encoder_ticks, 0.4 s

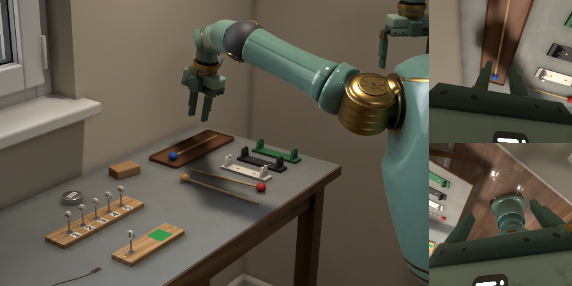R joints 133 10 -93 85 -100 116 -142, 474 7 286, 0 0 -100, 0 -100 0, 110. L joints -50 134 36 57 141 -81 -21, 621 515 113, 8 13 -99, -70 -70 -14, 33. Torso joints 210. Camera -1193 755 763, 92 -14 -37, -15 -99 2
3567,2157,992,3020,910,3367,428,110,1482,3576,2459,2698,3650,1122,1804,33,210

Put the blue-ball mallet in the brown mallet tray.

3566,2157,992,3020,910,3367,428,110,1533,3568,2450,2733,3658,1083,1835,33,209
